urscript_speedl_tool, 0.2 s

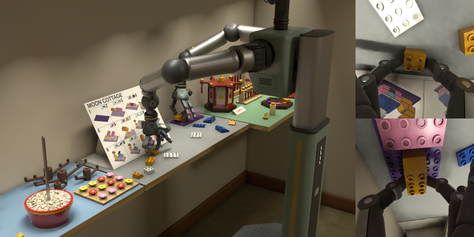R 10 778 2363, -4 98 -18, 81 -7 -58, 24, tips 0 -20 144, 23 87 141, 0 22 146, -23 78 145. L -108 802 1934, 4 100 4, -57 5 -82, 38, tips 0 29 145, 23 -103 129, 0 -27 146, -23 -102 129. Base. Camera 1603, 0 32 95, 100 0 0

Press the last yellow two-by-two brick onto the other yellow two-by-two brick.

speedl(in_tool([-0.001, 0.001, -0.011, 0.00, 0.00, 0.00]), a=5) # right
rq_move(233) # right
set_thumb([0.000, -0.157, 0.077]) # right
set_index([0.000, 0.000, 0.000]) # right
set_middle([0.000, 0.240, 0.159]) # right
set_ring([0.000, 0.000, 0.000]) # right
speedl(in_tool([0.000, 0.000, 0.000, 0.00, 0.00, 0.00]), a=5) # left
rq_move(197) # left
set_thumb([0.000, -0.032, 0.000]) # left
set_index([0.000, 0.000, 0.000]) # left
set_middle([0.000, 0.027, 0.000]) # left
set_ring([0.000, 0.000, 0.000]) # left
set_base([0.000, 0.000, 0.00])
